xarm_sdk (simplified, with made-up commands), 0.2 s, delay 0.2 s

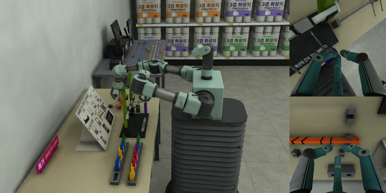R 682 -347 74, 11 0 -99, 45 89 5, 32, tips 0 -24 147, 20 12 147, -21 12 146. L 432 -184 156, 2 -39 -92, 6 -92 39, 5, tips 0 16 147, 8 -4 146, -6 -3 146. Base. Camera 118 1583 1052, 16 -89 -44, -99 -16 -3
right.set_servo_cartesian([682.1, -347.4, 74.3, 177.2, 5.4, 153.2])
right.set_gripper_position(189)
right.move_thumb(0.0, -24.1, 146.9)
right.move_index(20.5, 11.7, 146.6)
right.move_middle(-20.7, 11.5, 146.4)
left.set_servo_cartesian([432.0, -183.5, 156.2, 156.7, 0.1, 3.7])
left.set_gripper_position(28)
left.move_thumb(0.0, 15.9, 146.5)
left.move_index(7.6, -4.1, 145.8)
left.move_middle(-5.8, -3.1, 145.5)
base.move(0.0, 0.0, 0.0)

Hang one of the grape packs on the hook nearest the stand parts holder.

right.set_servo_cartesian([682.1, -347.3, 74.3, 177.2, 5.4, 153.2])
right.set_gripper_position(192)
right.move_thumb(0.0, -24.4, 147.0)
right.move_index(20.7, 11.9, 146.7)
right.move_middle(-21.0, 11.6, 146.5)
left.set_servo_cartesian([436.8, -183.5, 156.5, 154.5, -0.9, 2.7])
left.set_gripper_position(0)
left.move_thumb(0.0, 15.8, 145.9)
left.move_index(-0.9, -3.8, 141.9)
left.move_middle(3.0, -2.1, 141.3)
base.move(0.0, 0.1, 0.0)
